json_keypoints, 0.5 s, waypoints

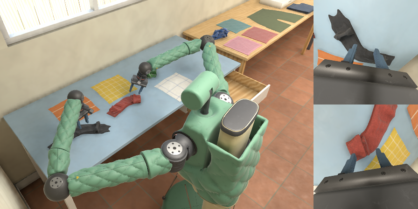R 686 -129 892, 28 26 -92, 69 62 39, 58. L 679 340 931, 0 0 -100, -7 100 0, 50. Base. Camera -353 895 2031, 48 -58 -66, -78 -63 -1
{"right": {"points": [651.5, -160.1, 1002.7, 658.8, -152.7, 876.9, 712.5, -104.3, 907.2]}, "left": {"points": [679.3, 340.5, 1051.4, 676.6, 374.7, 931.2, 681.4, 305.3, 931.5]}, "base": [0.0, 0.0, 0.000]}

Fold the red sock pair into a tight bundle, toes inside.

{"right": {"points": [624.0, -187.7, 986.7, 649.9, -161.7, 865.9, 698.0, -119.1, 910.7]}, "left": {"points": [679.2, 339.9, 1051.8, 676.6, 374.2, 931.6, 681.4, 304.8, 931.9]}}
